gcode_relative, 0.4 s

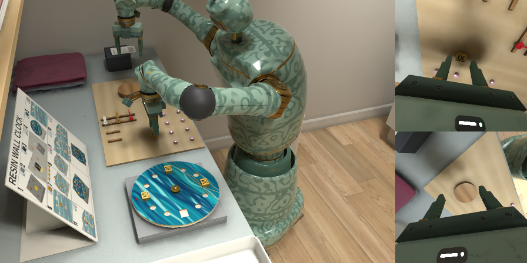R 502 -321 164, 1 0 -100, -92 40 -1, 80. L 495 70 49, -1 2 -100, 0 -100 -2, 44. Base. Camera 676 1110 820, -25 -76 -60, -95 31 1

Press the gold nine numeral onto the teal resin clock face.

T2 G91 G1 X1.6 Y0.0 Z-13.8
